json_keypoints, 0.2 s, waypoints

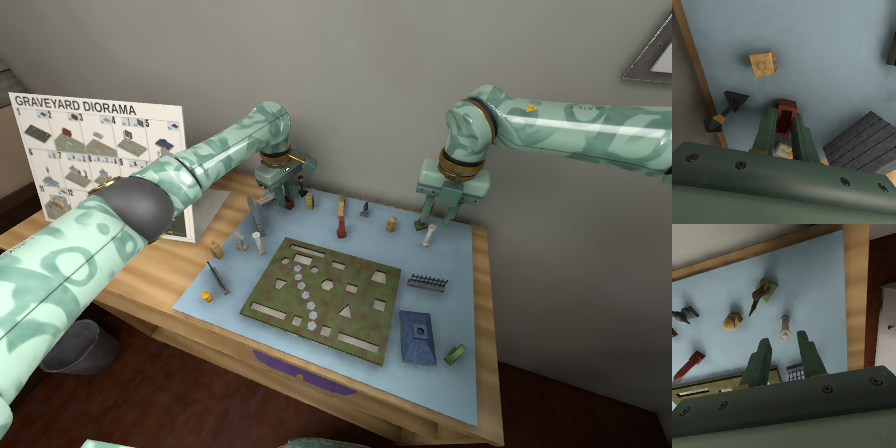R 562 -152 902, 0 1 -100, -23 -97 -1, 33. L 654 202 832, 0 0 -100, -89 46 0, 19. Base. Camera 183 10 1281, 66 8 -74, 12 -99 0
{"right": {"points": [562.2, -153.1, 1022.3, 568.2, -126.7, 902.5, 556.3, -178.3, 902.2]}, "left": {"points": [653.5, 202.0, 951.6, 636.4, 211.3, 831.6, 671.1, 193.1, 831.6]}, "base": [0.0, 0.0, 0.000]}

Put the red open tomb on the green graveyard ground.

{"right": {"points": [562.1, -153.1, 1022.4, 568.1, -126.6, 902.5, 556.2, -178.2, 902.3]}, "left": {"points": [635.6, 192.7, 966.5, 626.7, 197.3, 846.5, 644.7, 188.7, 846.5]}}
